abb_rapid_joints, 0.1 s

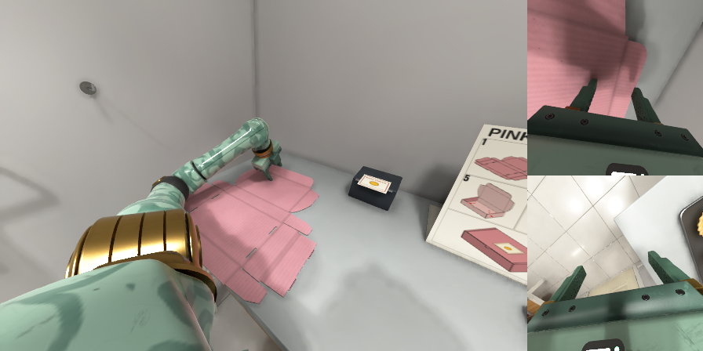R joints 125 61 -91 88 143 -129 73, 572 -400 94, 0 0 -100, 0 100 0, 110. L joints 8 68 37 105 94 -109 -31, 499 605 35, 47 23 -85, 77 37 52, 61. Torso joints 136. Base. Head 65 31. Camera 205 82 369, 37 78 -51, 90 -43 0
T_ROB_R: MoveAbsJ [124.6,61.5,-90.7,87.9,143.0,-128.7,73.3], vmax, fine, tool0;
T_ROB_R: g_MoveTo 110.0;
T_ROB_L: MoveAbsJ [8.1,67.6,36.7,105.3,93.8,-108.7,-31.3], vmax, fine, tool0;
T_ROB_L: g_MoveTo 61.4;
Set_torso [136.3];
Set_base [0.0,0.0,0.0];
Set_head [64.7,30.7];

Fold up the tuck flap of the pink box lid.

T_ROB_R: MoveAbsJ [124.6,61.5,-90.7,88.0,142.9,-128.6,73.3], vmax, fine, tool0;
T_ROB_L: MoveAbsJ [11.7,86.1,19.5,92.2,109.5,-101.7,-32.7], vmax, fine, tool0;
T_ROB_L: g_MoveTo 88.3;
Set_base [0.1,0.1,0.0];
